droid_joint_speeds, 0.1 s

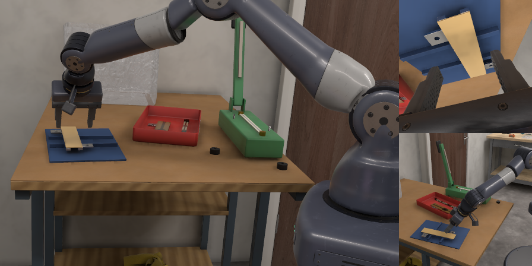R joints 0 65 46 -34 53 69, 758 -100 79, 34 -45 -83, 79 61 -1, 64. Torso joints 471. Base. Camera 93 932 402, 30 -92 -26, -94 -33 8

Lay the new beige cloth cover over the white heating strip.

[0.00, 0.00, 0.00, 0.00, 0.00, 0.00, 0.42, 0.000, 0.000, 0.000, 0.00]
